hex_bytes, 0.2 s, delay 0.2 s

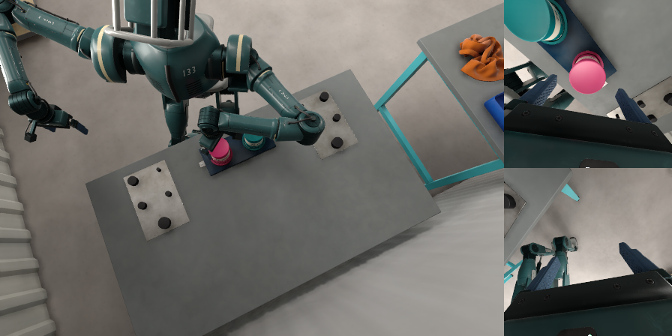R -667 978 402, 0 100 0, -100 0 8, 110. L -124 991 355, 0 100 0, -49 0 -87, 110. Base. Camera 1146, 0 97 26, 100 0 0

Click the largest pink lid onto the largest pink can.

8008008008008008000007FC8026D9800800800010800800800
